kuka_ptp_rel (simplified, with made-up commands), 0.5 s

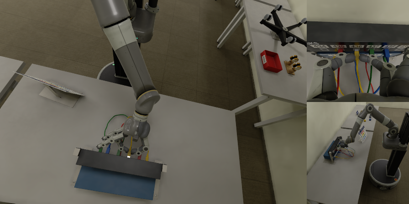R joints 3 49 32 105 74 -48 46, 755 168 152, 73 -11 -68, -13 -99 3, 8, tips 0 -19 158, 30 126 155, 0 13 160, -30 126 155. Torso joints 767. Base. Camera 801 164 820, -42 12 -90, -11 98 18

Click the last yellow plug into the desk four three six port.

PTP_REL {A1 -0.36, A2 -0.58, A3 0.01, A4 2.84, A5 -1.33, A6 -1.51, A7 3.62}
GRIP(16.9)
SET_thumb({thumb_x 0.0, thumb_y -1.2, thumb_z -0.1})
SET_middle({middle_x 0.0, middle_y 2.4, middle_z 0.0})
SET_ring({ring_x 0.0, ring_y -0.2, ring_z 1.1})
